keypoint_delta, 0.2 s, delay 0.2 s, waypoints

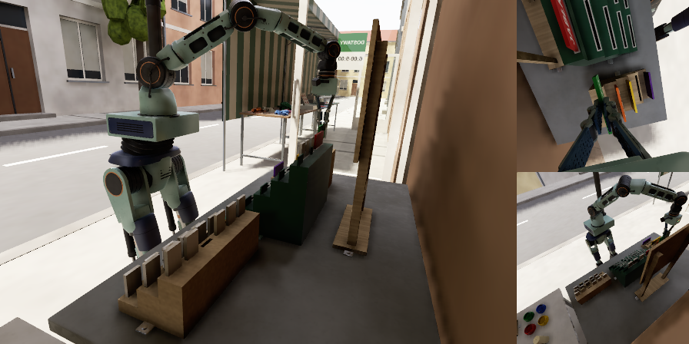R 266 143 1180, 2 100 0, -91 2 41, 6. Base. Camera 422, 1 29 96, 100 -4 0

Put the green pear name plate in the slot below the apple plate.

R449481411491500504502499499 B500500500
